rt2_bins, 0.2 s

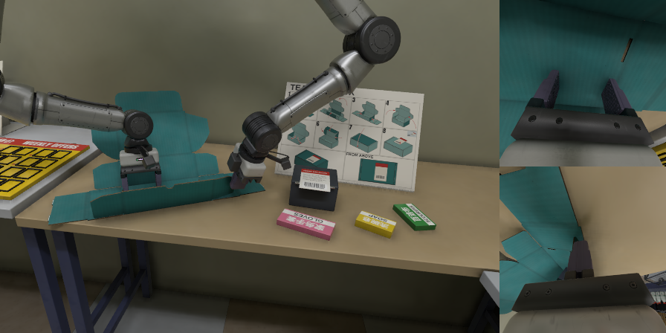R -8 -213 50, 27 26 -93, -92 -23 -33, 0. L 39 42 18, -17 -4 -98, -22 98 0, 72. Base. Camera -771 -123 457, 90 -14 -42, -13 -99 5

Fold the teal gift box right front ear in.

0 144 143 135 132 158 131 255 128 128 128 128 128 128 60 128 128 128
